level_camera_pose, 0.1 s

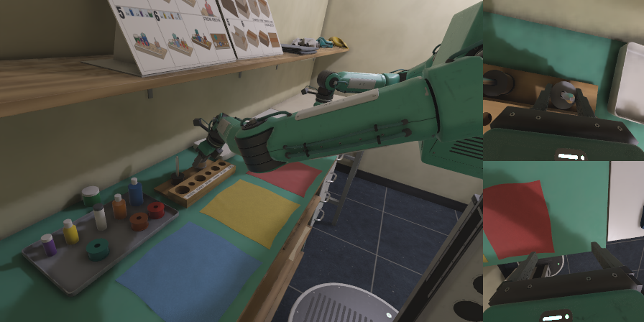R 369 384 1067, 0 100 0, 50 0 87, 110. L -112 505 893, -44 87 25, 50 0 87, 46. Base. Camera 546, 5 48 88, 99 -10 0
R592596517500600500550500587110 L472626473456587525550500587046 B500500500

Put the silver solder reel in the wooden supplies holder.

L472627473456586525550500587036
